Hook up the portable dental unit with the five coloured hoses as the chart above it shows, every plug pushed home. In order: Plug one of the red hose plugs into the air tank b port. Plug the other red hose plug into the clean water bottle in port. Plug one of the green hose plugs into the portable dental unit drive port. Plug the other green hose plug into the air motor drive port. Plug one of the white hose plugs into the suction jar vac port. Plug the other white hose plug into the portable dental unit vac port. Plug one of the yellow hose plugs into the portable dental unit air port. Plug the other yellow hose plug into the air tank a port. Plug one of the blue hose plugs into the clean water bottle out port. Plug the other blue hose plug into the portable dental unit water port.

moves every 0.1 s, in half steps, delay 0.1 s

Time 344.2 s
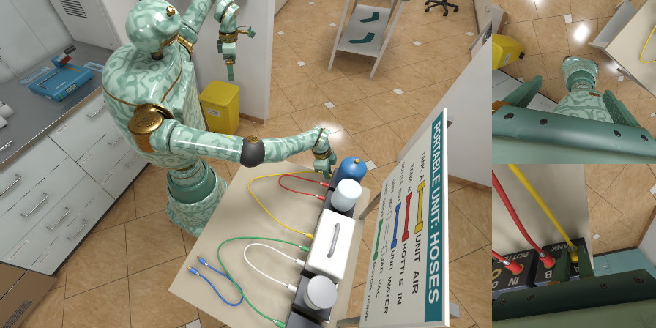C554 R579712387536592483542500591015e499639363 L481642471500600500499500400110e469583543

hold
hold
R498500502500500500510
hold
hold
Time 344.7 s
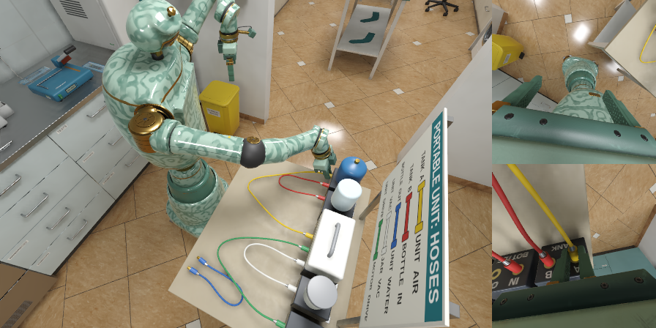C554 R579712387537591483542500591025e499639362 L481642471500600500499500400110e469583543

hold
R498496498
R492484500
R484470502500500500504
R464456495502500504500
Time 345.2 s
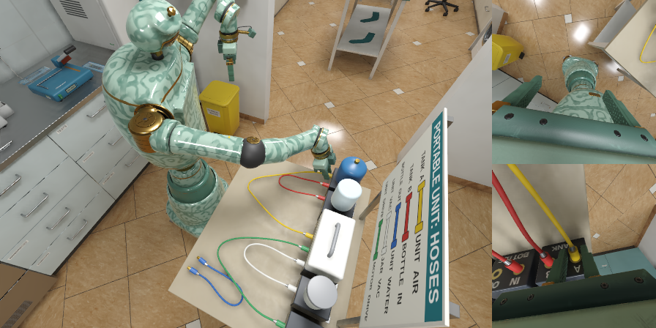C554 R578711387537591483542500591025e499638361 L481642471500600500499500400110e469583543

R443450481504502508500e484452436
R425462458506502514500e472452419
R410480438509500520500
R406494426509500522500
R406498424509502522500
